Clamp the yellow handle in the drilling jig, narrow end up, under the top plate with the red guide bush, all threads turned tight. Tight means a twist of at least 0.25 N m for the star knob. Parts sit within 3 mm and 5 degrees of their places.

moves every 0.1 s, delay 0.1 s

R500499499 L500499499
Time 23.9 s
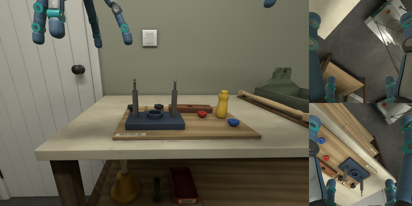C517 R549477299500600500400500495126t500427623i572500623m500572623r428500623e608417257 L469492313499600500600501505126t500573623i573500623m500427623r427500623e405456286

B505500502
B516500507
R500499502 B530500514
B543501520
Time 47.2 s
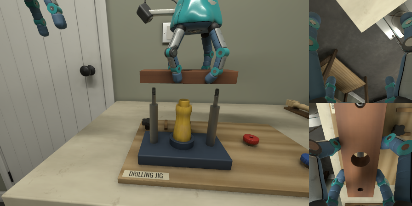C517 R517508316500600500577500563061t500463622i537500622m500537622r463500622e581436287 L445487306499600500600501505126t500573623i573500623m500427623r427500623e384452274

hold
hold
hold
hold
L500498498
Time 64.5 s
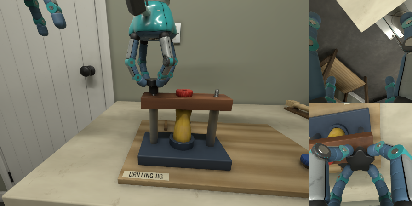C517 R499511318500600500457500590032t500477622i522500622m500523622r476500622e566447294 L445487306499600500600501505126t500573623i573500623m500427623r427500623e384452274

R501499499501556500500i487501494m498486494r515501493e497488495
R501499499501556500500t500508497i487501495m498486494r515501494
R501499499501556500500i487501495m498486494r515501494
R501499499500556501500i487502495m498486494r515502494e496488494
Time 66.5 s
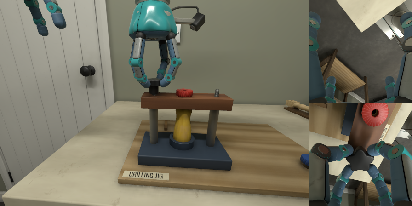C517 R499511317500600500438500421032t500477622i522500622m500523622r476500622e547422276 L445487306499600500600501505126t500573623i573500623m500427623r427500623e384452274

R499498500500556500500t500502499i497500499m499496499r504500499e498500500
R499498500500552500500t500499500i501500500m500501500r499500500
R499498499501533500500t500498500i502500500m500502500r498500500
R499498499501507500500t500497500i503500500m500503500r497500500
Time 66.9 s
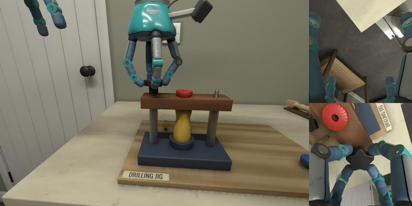C517 R499511318500600499400500492034t500476622i524500622m500523622r475500622e544421274 L445487306499600500600501505126t500573623i573500623m500427623r427500623e384452274

R500498499500477500500
R501499499499453500500
R502499499499443500500
R502499499500441500500
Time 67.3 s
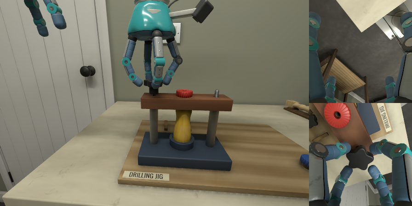C517 R499511318500600500406500466040t500472623i526500623m500526622r473500622e547422276 L445487306499600500600501505126t500573623i573500623m500427623r427500623e384452274

R501499499500441499500i501500500m500501500
R501499499500441499500
R500499499500441500500i501500500m500502500
R500499499499441500500t500499500i502500500r499500500
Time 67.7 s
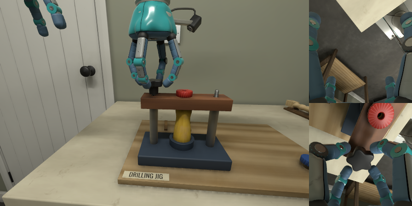C517 R499511318500600500468500405041t500472622i527500623m500527622r473500622e554427282 L445487306499600500600501505126t500573623i573500623m500427623r427500623e384452274

R501499499499441499500m500502501r498500501
R500498499500441500500t500498501
R500498499500441500500
R501499499499442500500e507512507
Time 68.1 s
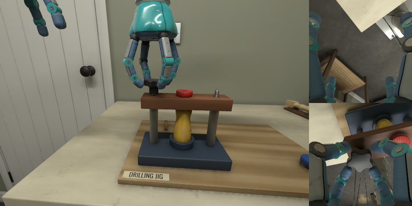C517 R499511318500600500554500416044t500471623i529500623m500529623r471500623e560433287 L445487306499600500600501505126t500573623i573500623m500427623r427500623e384452274

R500500498499441500500i501500501
R499499498500441500500
R500498499500441500500
R501499499499441500500
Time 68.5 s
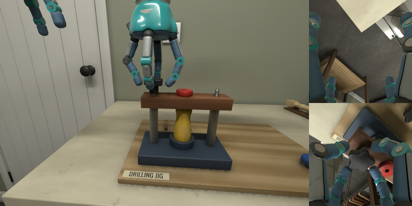C517 R499511318500600500599500490045t500470623i530500623m500529623r471500623e563439290 L445487306499600500600501505126t500573623i573500623m500427623r427500623e384452274

R500499499499441500500e504510505
R500499499500441500500
R500499499500441500500
R500499499499441500500
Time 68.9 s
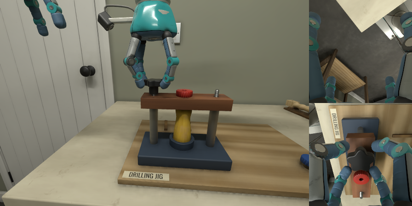C517 R499511318500600500570500571045t500470623i530500624m500529623r471500623e565444293 L445487306499600500600501505126t500573623i573500623m500427623r427500623e384452274

R500498499499441500500e502509503
R500499499500441500500t500505500i495500500m500495500r505500500
R500499499500441500500i494500500m500494500
R500499499499445500500t500506500i494500500r506500500
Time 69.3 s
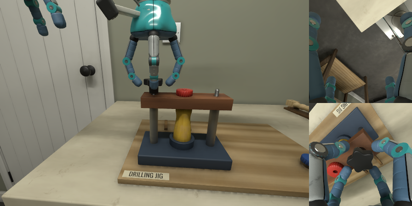C517 R499511318500600500488500599044t500471623i529500624m500529623r471500623e567448294 L445487306499600500600501505126t500573623i573500623m500427623r427500623e384452274

R500499499499466500500t500506500i494500500m500494500r506500500
R500498498500488500500t500505500i494500500m500500499r501500500
Rt500500499i494500499
Rt500505498i493500497m500492497r509500497
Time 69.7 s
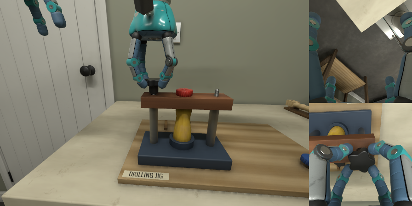C517 R499511318500600500440500580034t500477624i523500624m500525624r475500624e567451295 L445487306499600500600501505126t500573623i573500623m500427623r427500623e384452274

R500499499500504500500t500509496i489500495m500485495r516500494
R500499499500525500500t500510496i488500494r517500493
R500498499501547500500e497489497
R500498498501556499500
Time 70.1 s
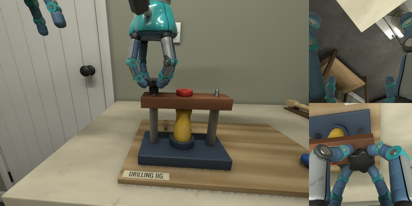C517 R499511318500600500453500588032t500477623i521500623m500523623r475500624e567451295 L445487306499600500600501505126t500573623i573500623m500427623r427500623e384452274

R500498498501558500500r515500494
R500498499501559500500i488500495r516500494
R501498499500559500500t500510496i486500494m499485494r518500492e497488495
R501498499501559500500t500509497i488500495m499487495r516500494
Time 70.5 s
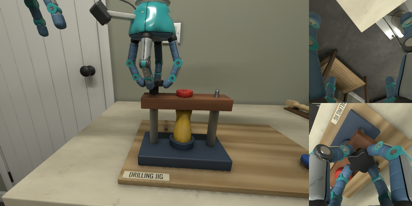C517 R499511318500600500538500593032t500478623i522500623m500523623r475500624e566446294 L445487306499600500600501505126t500573623i573500623m500427623r427500623e384452273

R501498499501560500500t500510496i486500494m499485494r518500493
R501498499501559500500t500511495i485500493m499484493r519500491
R501498498501559500500t500512495i484500493m499483493r520500491
R501498498501559500500m499483493e494486493
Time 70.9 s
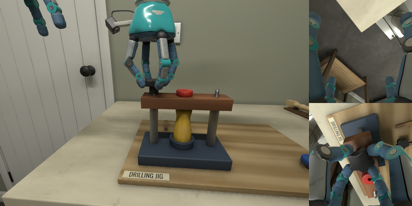C517 R499511318500600500596500529032t500478623i521500623m500523623r476500624e564441291 L445487306499600500600501505126t500573623i573500623m500427623r427500623e384452273

R501498499501559500500m499483493r519500492
R500498499501559500500m499483493
R500498498501559500500i484499493m499483493r519499492
R500497498501559500500t500510496i487499494m498486494r517499493e491486491
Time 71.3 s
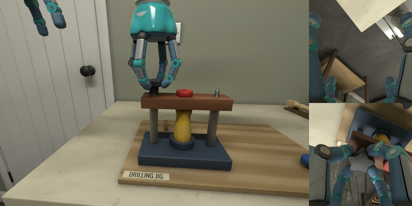C517 R499511318500600500582500443031t500478623i521500623m500523623r476500624e561436289 L445487306499600500600501505126t500573623i573500623m500427623r427500623e384452274

R500497498500559500500t500508497i489499496m498488496r514499495
R500497499501559501500i489499495m498488495r514499494
R500497499501559500500t500509497i488499495m498487495r516499494e488486488
R500498499501559500500i489499495m498488495r515499494
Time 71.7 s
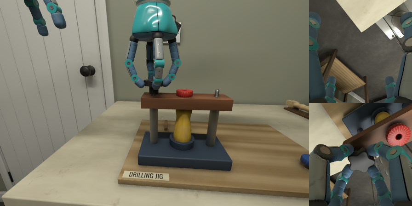C517 R499511318500600500507500400032t500477623i522500623m500523623r475500624e558430285 L445487306499600500600501505126t500573623i573500623m500427623r427500623e384452273

R499497499501558500500i489499495m498488495r515499494
R500497499501558500500t500509496i488499495m498487495r516499493
R499497499500559501500t500507498i492499497m498491497r512499496
R499497499500559501500t500502499i497500499m499497499r504500499
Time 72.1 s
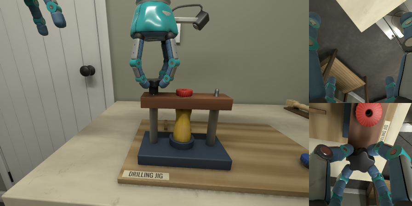C517 R499511318500600500427500431032t500477623i522500623m500523623r475500624e552425280 L445487306499600500600501505126t500573623i573500623m500427623r427500623e384452274

R499497499501555500500t500499500i501500500m500501500r499500500
R499497499501535500500t500498500i502500500m500502500r498500500
R499498500500508500500t500497500i503500500m500503500r497500500
R501499499499477500500t500497500i504500500m500505500r496500500
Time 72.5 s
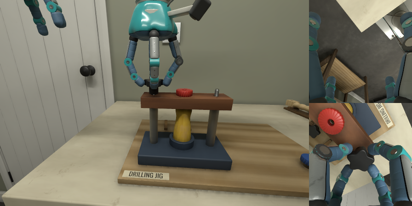C517 R499511318500600500400500499036t500475624i523500624m500524623r474500624e546421275 L445487306499600500600501505126t500573623i573500623m500427623r427500623e384452274

R501499499499453500500t500495499i506500499m500505500r496500499
R500499499500443499500r498500499e513508511
R500499499500441499500t500498500i503500500
R500499498500441500500
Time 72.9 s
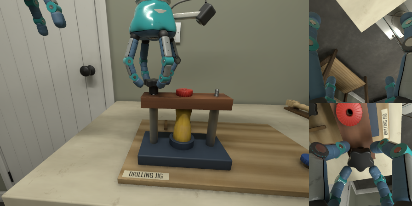C517 R499511318500600500417500445045t500470623i528500623m500529623r470500623e550424279 L445487306499600500600501505126t500573623i573500623m500427623r427500623e384452274

R501499499500441500500t500501500
R501499499500441500500
R500499499499441500500
R500499499499441499500e509512509
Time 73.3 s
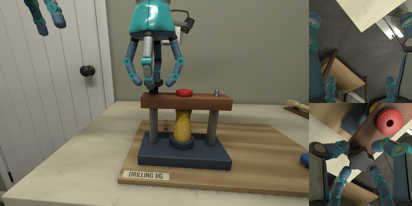C517 R499511318500600500492500400046t500470623i530500623m500530623r470500623e557429284 L445487306499600500600501505126t500573623i573500623m500427623r427500623e384452274

R500499499500441499500
R500499499500441500500
R501499499499441500500
R500499499499441500500e507512507
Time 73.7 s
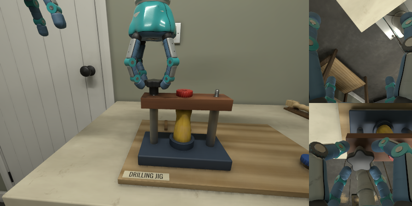C517 R499511318500600500573500432045t500470623i530500623m500530623r470500623e561435288 L445487306499600500600501505126t500573623i573500623m500427623r427500623e384452274

R500499499499441500500
R500499498500441500500
R500499498500442500500
R500498499499441500500e504510504
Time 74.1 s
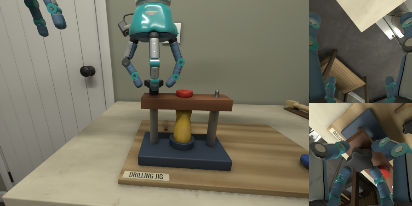C517 R499511318500600500599500514045t500470623i530500623m500530623r470500623e564441291 L445487306499600500600501505126t500573623i573500623m500427623r427500623e384452274

R500498499499441500500
R500499499499441500500
R500499499499441500500
R500499499500441500500e502508503
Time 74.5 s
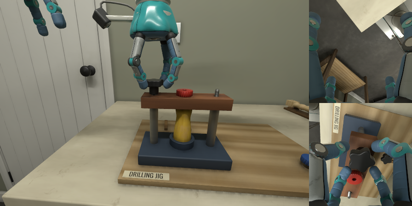C517 R499511318500600500551500586045t500470623i530500623m500530623r470500623e566446293 L445487306499600500600501505126t500573623i573500623m500427623r427500623e384452274

R500499499500441500500t500505500i495500500m500495500r504500500
R500499498499441500500i494500500m500494500r505500500
R500499499499445500500t500505500i494500500r505500500
R500499499500466500500t500505500i494500500m500494500r505500500
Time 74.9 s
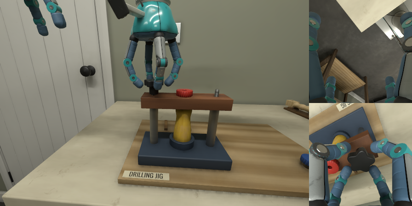C517 R499511318500600500465500594039t500474623i527500624m500527624r472500623e567450295 L445487306499600500600501505126t500573623i573500623m500427623r427500623e384452274

R500498499500488500500t500503500i494500500m500494500r505500500
Rt500501499i498500499m500498499r501500499
Rt500506497i492500496m500492496r507500497
R500499499500504500500t500510495i486500493m500486493r513500494
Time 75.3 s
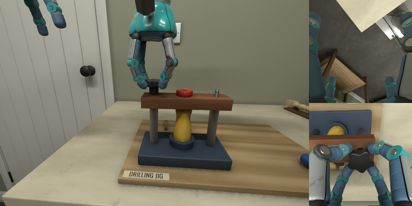C517 R499511318500600500438500578035t500475624i523500624m500524624r475500624e567452296 L445487306499600500600501505126t500573623i573500623m500427623r427500623e384452274

R500499499501525500500t500513495i482500492m500482492r517500493
R500498499501547500500m500483493e498490497
R500497499501557500500i484500493m500484493
R501497499501559500500
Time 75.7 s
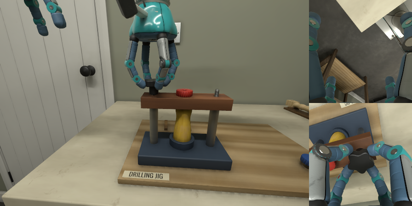C517 R499511318500600500470500595032t500477623i522500623m500522623r476500623e567450295 L445487306499600500600501505126t500573623i573500623m500427623r427500623e384452274

R501498499501560500500
R501498499501560500500e497487495
R501497499501559500500
R501497499501559500500
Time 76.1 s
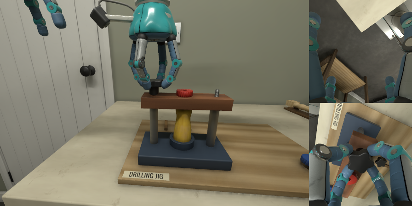C517 R499511318500600500556500583032t500476623i522500623m500522623r476500623e566445293 L445487306499600500600501505126t500573623i573500623m500427623r427500623e384452273

R501497499501559500500
R501497498501559500500e495487494
R501497498501559500500
R501497498501559500500
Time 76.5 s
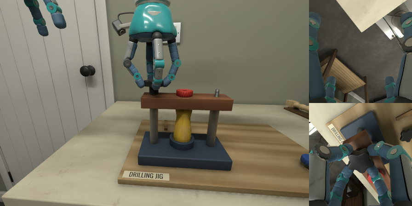C517 R499512318500600500600500508032t500476623i522500623m500522623r476500623e564441291 L445487306499600500600501505126t500573623i573500623m500427623r427500623e384452273

R501497498501559500500e493486492
R500497498501559500500
R500497498500560500500
R500497498500560500500e490485490
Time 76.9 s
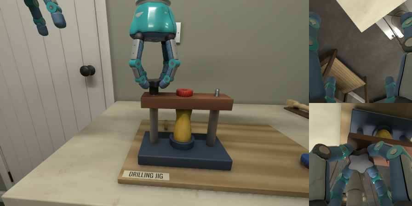C517 R499511318500600500569500427032t500476623i522500623m500522623r476500623e561435288 L445487306499600500600501505126t500573623i573500623m500427623r427500623e384452273

R500497498501559500500
R500497498501559500500
R499497498500559500500
R499497499500559500500
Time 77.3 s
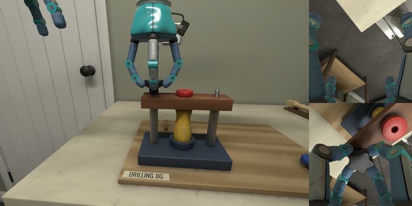C517 R499512318500600500485500401032t500476623i522500623m500522623r476500623e557429284 L445487306499600500600501505126t500573623i573500623m500427623r427500623e384452274

R499496499501559500500i484499493r516499493
R499496499501559500500t500510496i488499495m500488495r512499495
R499497499501559501500t500503499i496500499m500496499r504500499e482488485
R499496499501555501500t500499500i501500500m500501500r499500500
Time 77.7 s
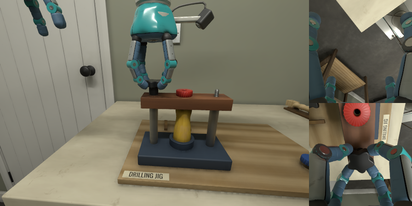C517 R499512317500600500414500450032t500476623i522500623m500522623r476500623e551424279 L445487306499600500600501505126t500573623i573500623m500427623r427500623e384452274

R499496499500534500500t500498500i502500500m500502500r498500500
R499497500500508500500t500497500i503500500m500503500r497500500
R501499499500479500500t500497500i504500500m500505500r496500500
R501500499500456499500t500497499i505500500m500506500
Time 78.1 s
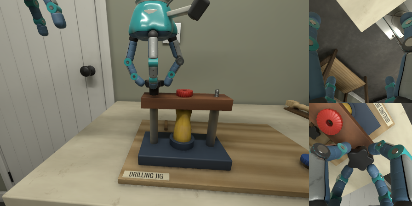C517 R499511318500600500400500498037t500473624i524500623m500524623r474500623e546421275 L445487306499600500600501505126t500573623i573500623m500427623r427500623e384452274

R501500499499446499500
R500499499499445500500
R500499499500445500500
R501499499500445500500i501500500
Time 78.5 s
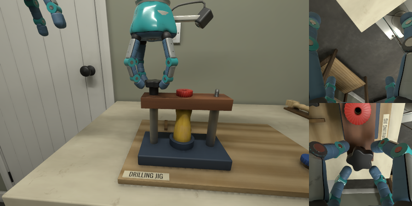C517 R499511318500600500427500431046t500470623i529500623m500529623r471500623e552425280 L445487306499600500600501505126t500573623i573500623m500427623r427500623e384452274

R501499499500445499500
R500499499500445499500
R500499499499445500500
R500499499499446500500e508511508
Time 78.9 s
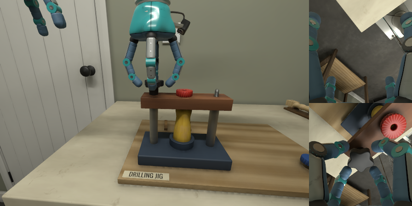C517 R499511318500600500503500400046t500470623i530500623m500530623r471500623e558431285 L445487306499600500600501505126t500573623i573500623m500427623r427500623e384452274

R500499499500445500500
R500498498500445500500
R501499499499445500500
R501499499499445500500
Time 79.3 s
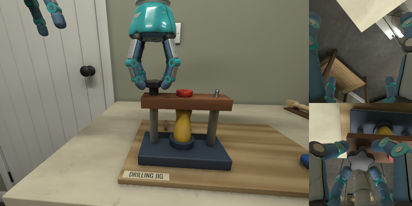C517 R499511318500600500576500435046t500470623i530500623m500530623r471500623e562436289 L445487306499600500600501505126t500573623i573500623m500427623r427500623e384452274

R500499499500445500500e504510505
R500499499500445500500
R500498498499445500500
R500498499499445500500
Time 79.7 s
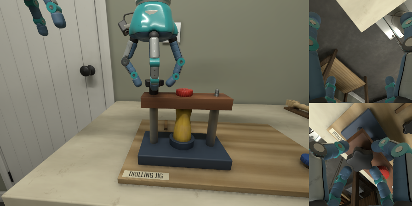C517 R499511318500600500599500513046t500470623i530500623m500530623r471500623e564441291 L445487306499600500600501505126t500573623i573500623m500427623r427500623e384452274

R500499500500445500500e503509504
R500499499500445500500
R500499498499445500500
R500499499499445500500
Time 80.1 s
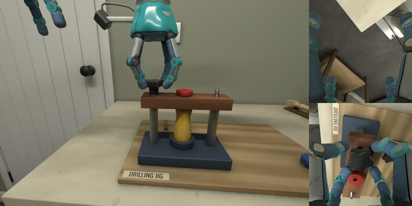C517 R499511318500600500557500582046t500470623i530500623m500530623r471500623e566446293 L445487306499600500600501505126t500573623i573500623m500427623r427500623e384452274

R500499499500445500500e501507503
R500499498500445500500
R500499498499445500500
R500499499499445500500t500503500i495500500m500496500r504500500
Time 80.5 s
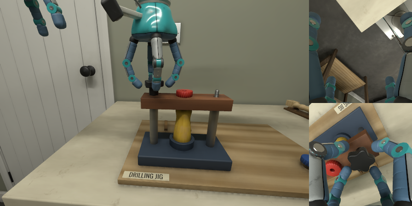C517 R499512318500600500477500597046t500470623i530500623m500530623r471500623e567450295 L445487306499600500600501505126t500573623i573500623m500427623r427500623e384452274

R500499500500445500500t500504500m500495500r505500500
R500499499500448500500i494500500m500495500r505500500e500504501
R500498499500468500500t500504501i494500500m500495500r505500500
R500498499500489500500t500504501i494500500m500499500r505500500
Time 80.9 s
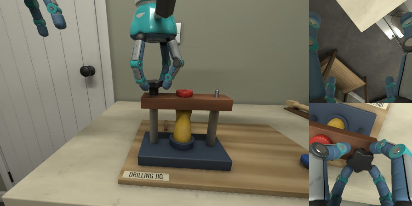C517 R499512318500600500413500550040t500473623i525500623m500527623r475500623e568453296 L445487306499600500600501505126t500573623i573500623m500427623r427500623e384452274

Rt500504501i494500500r500500499
Rt500506499i499500499m500500499r500500499
Rt500506499
R500499499500504500500t500505498i492500497m500493498r507500498
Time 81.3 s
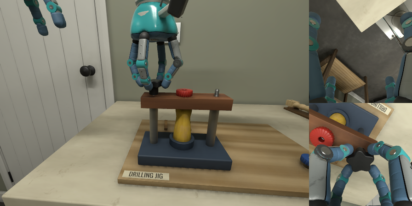C517 R499511318500600500409500541035t500478624i522500624m500527624r475500623e568453296 L445487306499600500600501505126t500573623i573500623m500427623r427500623e384452274

R500499499500525500500t500514494i477500490m500478491r522500491
R500498500500548500500t500523486i464500477m500465479r534500479
R500498500501557500500t500529480i459500468m500458470r540500470
R500498500501559500500
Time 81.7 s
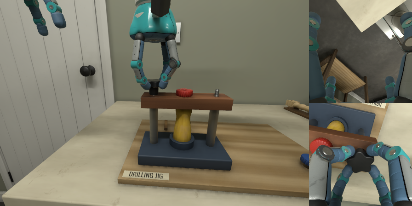C517 R499512318500600499430500571031t500480623i520500623m500525623r477500623e567452296 L445487306499600500600501505126t500573623i573500623m500427623r427500623e384452274

R501498501501560500500r539500471
R501497501501560500500t500526482e497487496
R501497501501559499500
R502497501501559499500
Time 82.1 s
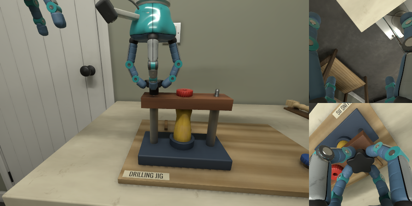C517 R499512317499600500511500599030t500481622i520500623m500525623r477500622e567448294 L445487306499600500600501505126t500573623i573500623m500427623r427500623e384452274

R503497501501559500500
R503497500501560500500
R503497500501559500500e495487495
R503497499501559500500
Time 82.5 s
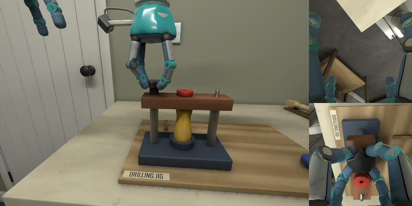C517 R499512318500600500585500553030t500481622i520500623m500525623r477500622e565444293 L445487306499600500600501505126t500573623i573500623m500427623r427500623e384452274

R503497499501560500500
R503497499500560500500
R503497498500559500500i461501469r539501471e493485492
R502497498500559500500i461501469r539501471
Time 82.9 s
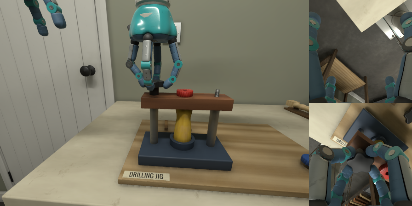C517 R499512318499600500594501467030t500481622i520500623m500525623r477500622e563439290 L445487306499600500600501505126t500573623i573500623m500427623r427500623e384452273

R502497497501559499500i461501469r539501471
R501497497501559499500i461502469r539502471
R501497497500559500500i461502469r539502471
R500496497500559501500i461502469r539502471
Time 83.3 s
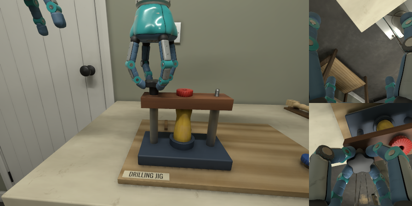C517 R499512318500600500533500406030t500481622i520500623m500525623r477500622e560433287 L445487306499600500600501505126t500573623i573500623m500427623r427500623e384452273

R499496497501559500500t500526483i461502469r539502471e487484488
R499496498501560500500i461502469m500458470r539502471e484484486
R498496498501559500500i461502469r539502471
R498496499501559500500t500521488i468502479m500466480r532502481
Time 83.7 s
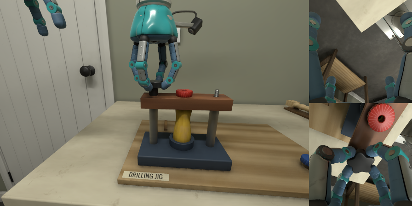C517 R500512318500600500447500415030t500481622i520500623m500525623r477500622e555427282 L445487306499600500600501505126t500573623i573500623m500427623r427500623e384452273

R498496499501559501500t500507497i488501495m500487496r512501496
R497496500501555501500t500499500i501500500m500501500r499500500
R498496500501534500500t500498500i502500500m500502500r498500500
R498497500501508500500t500498499i502500499m500503499r497500499
